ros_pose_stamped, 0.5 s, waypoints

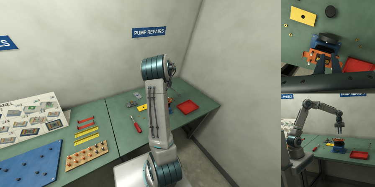R 509 -278 211, 0 0 -100, 48 -88 0, 15. Base. Head -20 41. Camera 3 121 727, 71 -26 -66, -35 -94 0
pose: {position: {x: 0.5094, y: -0.2782, z: 0.2111}, orientation: {x: 0.969, y: 0.247, z: -0.002, w: 0.000}}
gripper: {position: 0.0146}
base: {forward: 0.0000, left: 0.0000, turn_left: 0.000}
head: {pan: -0.353, tilt: 0.715}

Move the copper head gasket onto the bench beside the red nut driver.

pose: {position: {x: 0.4694, y: -0.3490, z: 0.1655}, orientation: {x: 0.999, y: 0.047, z: -0.005, w: 0.002}}
